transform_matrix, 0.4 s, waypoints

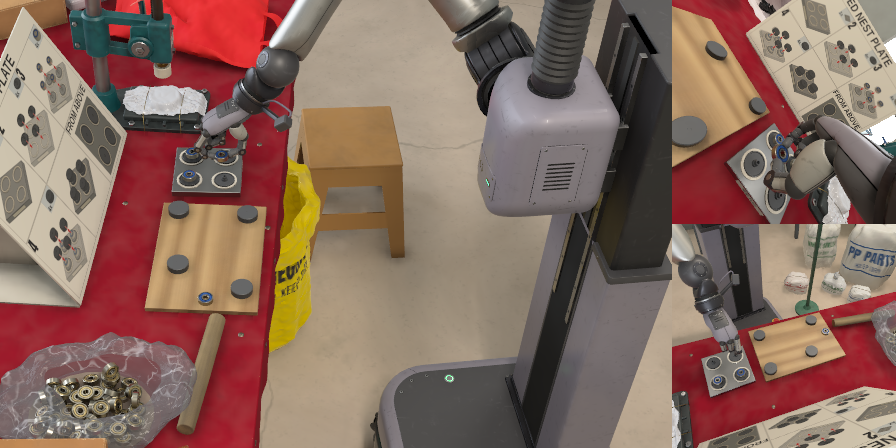R 515 -228 64, 0 0 -100, 100 4 0, 10, tips 15 23 90, 15 55 92, 5 37 53, -9 36 48. Base. Camera 586 1229 1322, -13 -71 -70, -99 14 4
matrix: -0.040 0.999 0.004 0.515 0.999 0.040 -0.003 -0.228 -0.003 0.004 -1.000 0.064; gripper: 0.010; thumb: 0.015 0.023 0.090; index: 0.015 0.055 0.092; middle: 0.005 0.037 0.053; ring: -0.009 0.036 0.048
base: 0.000 0.000 0.000

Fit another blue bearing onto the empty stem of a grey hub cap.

matrix: 0.261 0.965 0.004 0.507 0.965 -0.261 -0.002 -0.272 -0.001 0.004 -1.000 0.061; gripper: 0.000; thumb: 0.015 0.028 0.088; index: 0.016 0.048 0.089; ring: -0.009 0.036 0.047
